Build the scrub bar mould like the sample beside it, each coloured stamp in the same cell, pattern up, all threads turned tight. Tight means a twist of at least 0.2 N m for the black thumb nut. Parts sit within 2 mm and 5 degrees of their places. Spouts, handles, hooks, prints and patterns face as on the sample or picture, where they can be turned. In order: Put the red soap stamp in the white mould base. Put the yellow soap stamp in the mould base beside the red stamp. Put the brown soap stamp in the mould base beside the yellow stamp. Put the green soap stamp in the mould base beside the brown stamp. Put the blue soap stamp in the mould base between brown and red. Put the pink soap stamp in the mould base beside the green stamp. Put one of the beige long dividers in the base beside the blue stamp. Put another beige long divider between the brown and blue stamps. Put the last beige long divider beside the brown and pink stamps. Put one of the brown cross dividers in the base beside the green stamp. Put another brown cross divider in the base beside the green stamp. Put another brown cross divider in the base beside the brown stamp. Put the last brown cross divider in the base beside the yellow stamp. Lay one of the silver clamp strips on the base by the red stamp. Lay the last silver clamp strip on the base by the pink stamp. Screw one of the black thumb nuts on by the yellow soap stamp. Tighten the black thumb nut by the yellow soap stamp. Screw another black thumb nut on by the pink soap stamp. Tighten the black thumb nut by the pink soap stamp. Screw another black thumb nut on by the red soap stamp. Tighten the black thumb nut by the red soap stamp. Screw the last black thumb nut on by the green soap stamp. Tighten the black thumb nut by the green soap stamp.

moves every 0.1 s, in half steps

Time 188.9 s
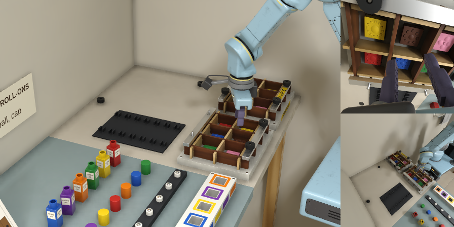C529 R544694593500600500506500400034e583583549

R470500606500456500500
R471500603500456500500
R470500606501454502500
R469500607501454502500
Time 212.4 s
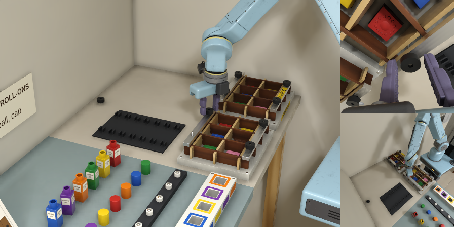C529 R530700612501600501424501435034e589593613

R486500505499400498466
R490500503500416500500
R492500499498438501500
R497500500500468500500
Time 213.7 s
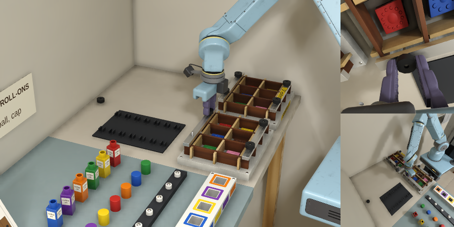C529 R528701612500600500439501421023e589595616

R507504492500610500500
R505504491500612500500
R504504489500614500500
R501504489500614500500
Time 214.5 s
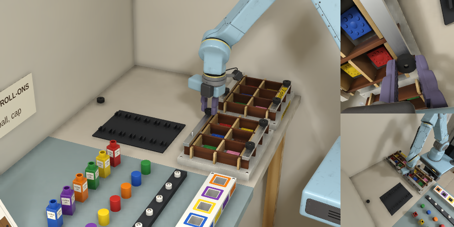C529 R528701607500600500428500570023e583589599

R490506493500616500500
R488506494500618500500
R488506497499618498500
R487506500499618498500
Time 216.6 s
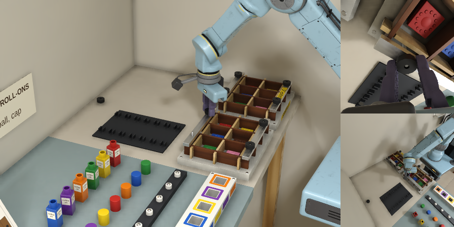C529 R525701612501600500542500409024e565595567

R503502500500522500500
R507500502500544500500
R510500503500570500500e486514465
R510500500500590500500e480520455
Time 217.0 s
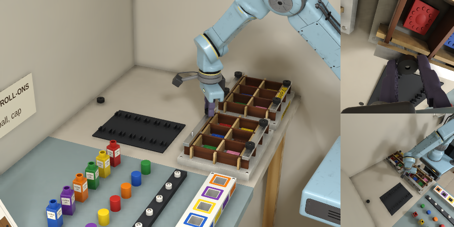C529 R526701613501600500514500401025e563596563

R509500498502600499500e480522455
R510500497500598500500e480522457
R508500497500586500500e484522462
R505502496500566500500
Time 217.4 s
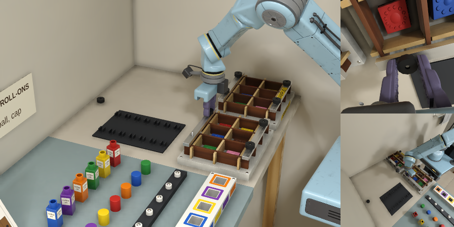C529 R528701612501600500446501416025e559601554

R502502496500540500500
hold
hold
R500502500500500500510
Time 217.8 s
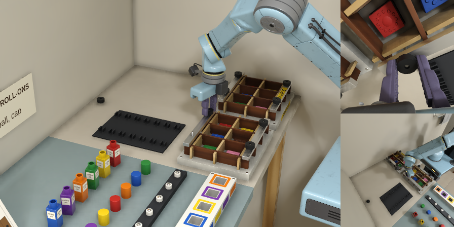C529 R529701612501600500432501426024e558603552

R500502500500500500509
hold
hold
R499498498
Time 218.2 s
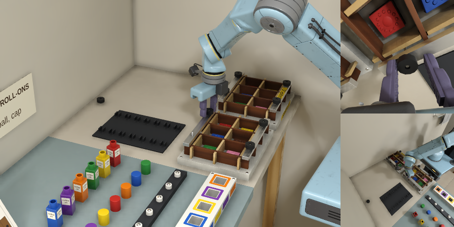C529 R529701612501600500432501426034e558603552

R501484502
R501466504
R478458517503498508500
R443460534508494514500
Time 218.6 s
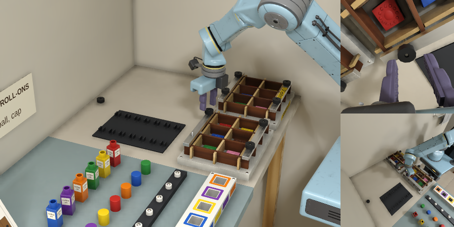C529 R527695613498600501433500426034e561600552

R420470547509492518500
R409484552511490521500
R401494556513490523500
R400498554513490523500
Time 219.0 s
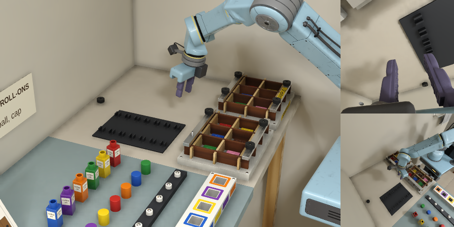C529 R508691624484598509438497421034e556604558

R401498556514490525500
R400498557515490523500
R401500556515490523500
R401500556515490523500
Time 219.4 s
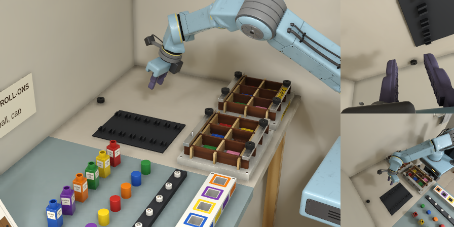C529 R487690636467593517445496417034e549613567

R403500554515490523500
R405500553515490523500
R407506553517492522500
R412512553516492521500
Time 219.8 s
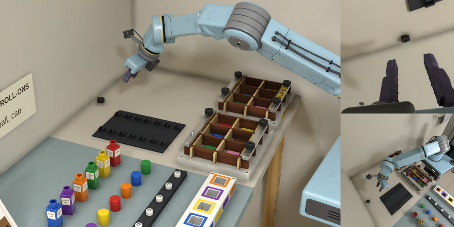C529 R466690648451584525451497413034e543625577

R420524547515492519500
R429534542513494517500
R443548534511496514500
R458558524507496510500
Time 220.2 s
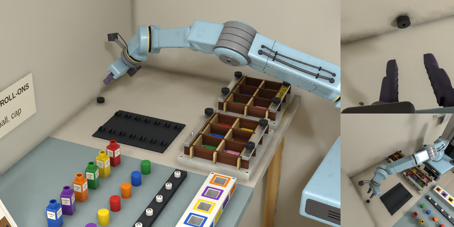C529 R451697657441575530455500410034e539640588

R474554515505498506500
R489544509
R497526502
hold
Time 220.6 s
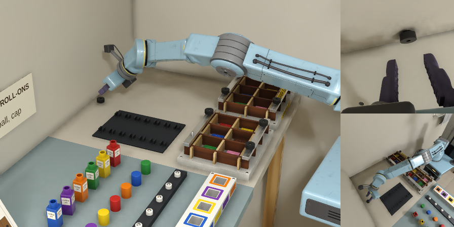C529 R447707659438573531456501410034e538648592

R500502500
hold
hold
R499510498
R496524498
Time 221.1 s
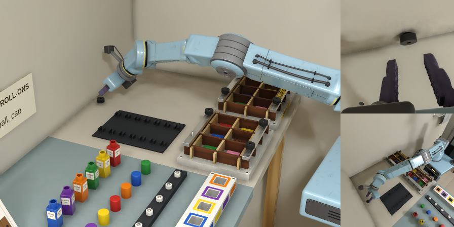C529 R447707659438573531456501410034e538649592

R490532497
R489532499
R486526501
R487518503
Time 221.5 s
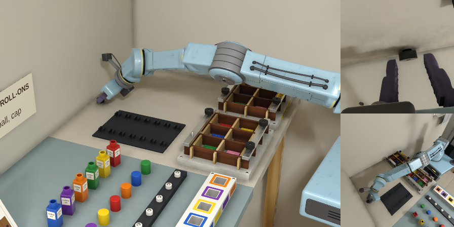C529 R445714659438573531456501410034e537655593

R490512500
hold
hold
R501498502501500502466
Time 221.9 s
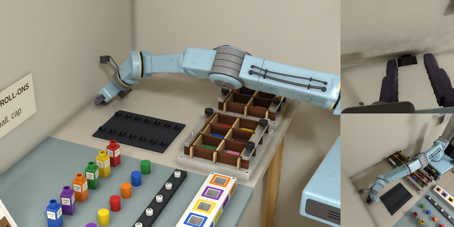C529 R443715659438573531456501410034e537658594

hold
hold
hold
hold
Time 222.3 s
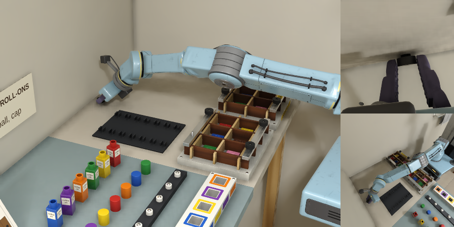C529 R444715659438572531456501410025e537658594

R508490494500498500500
R520480487
R536474468500492497500
R548482448498486494500
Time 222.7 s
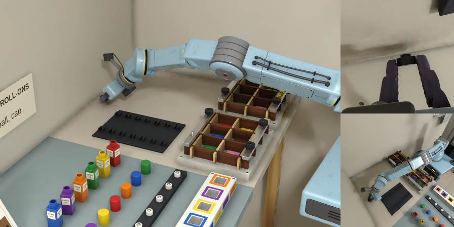C529 R448712656437572529459501409025e538647590

R560482434498480494500e524396472
R567482426498478494500e534394479
R567480423498476494500
R570480421498474494500
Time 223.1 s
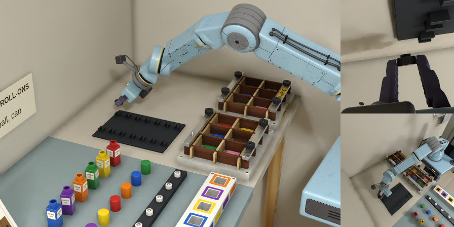C529 R461708640436575518474502403025e545625586

R569480422499474496500
R570480421499476496500
R570480424498476497500
R570480424497474500500
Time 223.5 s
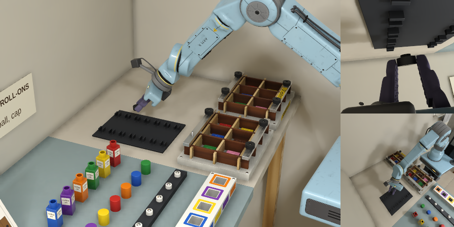C529 R476703623436577506493501400025e556608584

R568480425498476501500
R568480425500476500500
R570480424498474501500
R567482426498476501500
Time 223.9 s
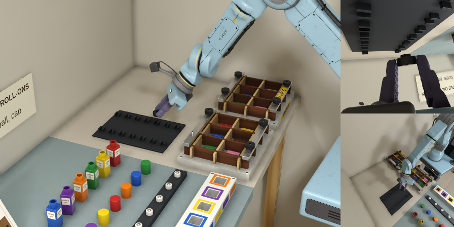C529 R491699606436576493511501401025e565596580

R565482427498476501500
R562482430498478504500
R558482435498480504500
R555482437498480504500
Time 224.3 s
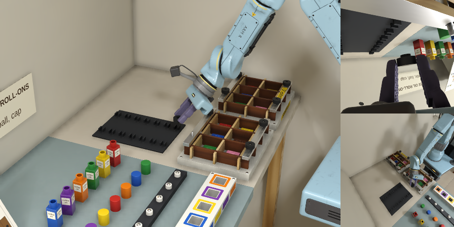C529 R504695590436574482528500404025e574588575

R545486450498484504500
R533490464500488503500
R519494478
R508498491500496500500
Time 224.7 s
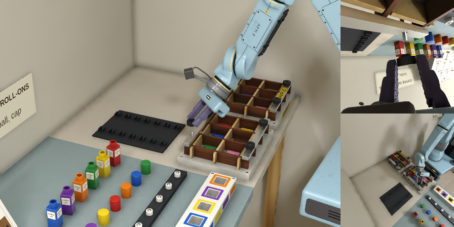C529 R512692582436573476536501407025e580584573

hold
hold
R498502501
R500510500
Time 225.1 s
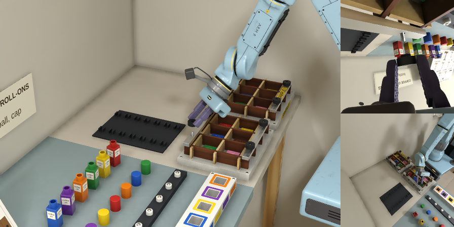C529 R512692582436573475537501407025e580584573

R501520502498500501500
R500520500498498501500
R500516500500494500500
R499512498500482500500
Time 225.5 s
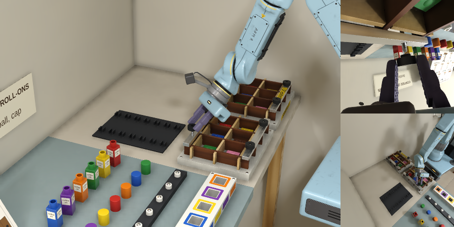C529 R512696582437573473539500408025e576587574

R497510500500474500500
R497506500500470500500
R499502498500470500500
R500504500500482500500
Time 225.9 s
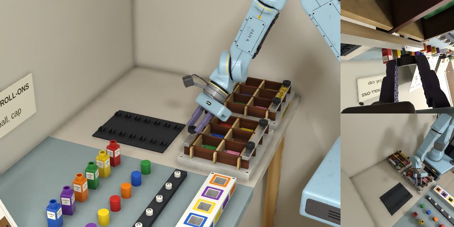C529 R512698582444573461558500418025e574589580

R498502501500494500500
hold
hold
R500506500
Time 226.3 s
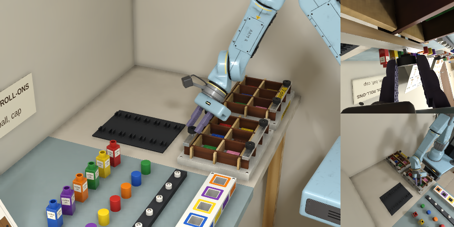C529 R512698582445573459560500420025e573590580

R500510500500500500510
R500508500500500500509
hold
R500502500
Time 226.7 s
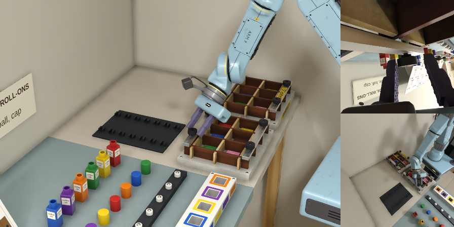C529 R512699582445573459560500420034e573590581

R500502500500498497500
R497502500511490484500
R494500499525482471500e492496450
R493500498531476468500
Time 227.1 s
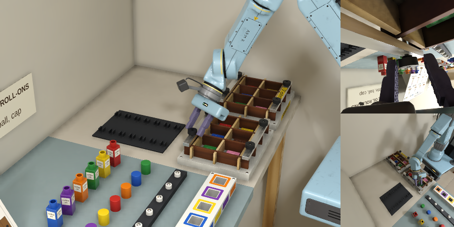C529 R511700582456582462565500424034e572590576

R495502496531470468500
R496504498535460470500
R495504494541448471500e472522428
R497504490545436476500e474524424
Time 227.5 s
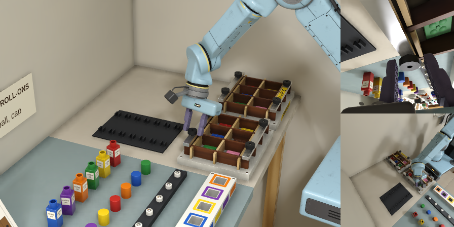C529 R510700581485596477585501447034e567593563

R497506490548424481500e484522427
R499504488539424488500
R499502488519432495500
R501500489504426499500
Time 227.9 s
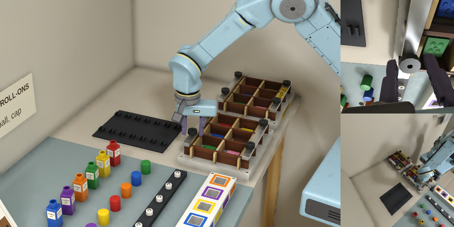C529 R509701579500600500600500499034e565596553

R504500489500410500500
R506500488500398500500
R509500488500392500500
R510500490500392500500
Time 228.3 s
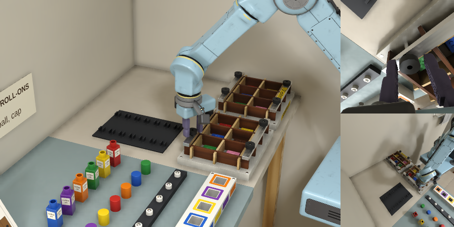C529 R510701577501600500575499567034e567593560

R513498490500392500500
R515500493500392500500
R515500496500394500500
R516500501500394500500
